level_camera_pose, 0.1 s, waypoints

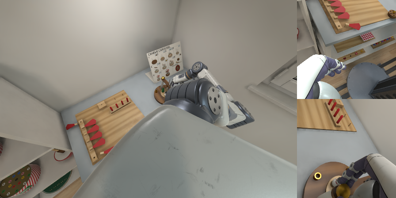R 212 590 513, 0 100 0, -98 0 21, 22, tips 15 28 124, 24 64 126, 6 66 125, -10 40 63, -21 39 56. L -262 515 -301, 68 74 1, 41 -37 -83, 96, tips 15 12 123, 21 -106 124, 4 -106 125, -13 -107 122, -28 -104 102. Base. Head -58 55. Camera 1521, 0 82 58, 100 0 0
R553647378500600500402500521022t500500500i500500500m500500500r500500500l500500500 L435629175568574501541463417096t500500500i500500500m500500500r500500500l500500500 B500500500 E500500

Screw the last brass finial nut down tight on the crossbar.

R553647378500600500424500565007t501505499i499496499m500496498r500500497l501501499 L434629175568574501541463416096 B500499500 E501500
